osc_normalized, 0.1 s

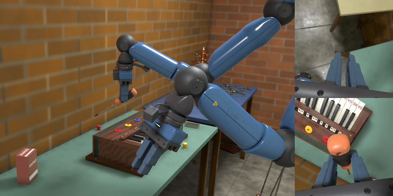R 642 -311 319, 3 -15 -99, -16 97 -16, 31. L 576 305 322, 46 8 -88, 58 -78 23, 15. Base. Camera 598 987 677, -4 -96 -27, -100 3 4

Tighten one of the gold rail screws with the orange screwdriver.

[-0.001, 0.000, -0.001, 0.060, -0.014, -0.094, 1.00, 0.000, 0.000, 0.000, 0.000, 0.000, 0.000, 0.69, 0.000, 0.000, 0.000]
